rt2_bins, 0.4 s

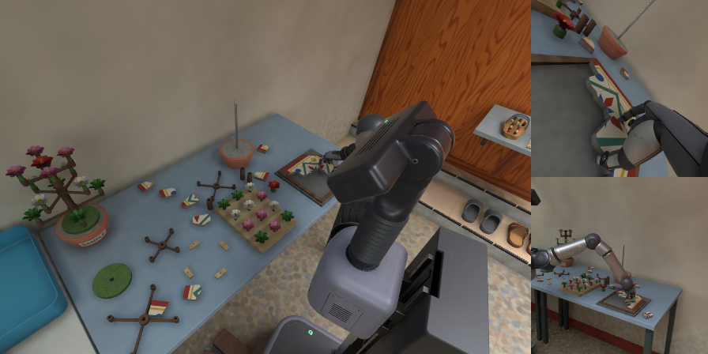R 289 -606 35, 12 0 -99, 98 -17 12, 36, tips 12 6 104, 12 71 105, 6 37 53, -8 36 47. Base. Camera 96 365 867, 33 -64 -69, -86 -50 5

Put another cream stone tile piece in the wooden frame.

0 109 103 151 129 132 107 113 128 124 128 128 134 128 128 127 132 128 127 131 128 128 128
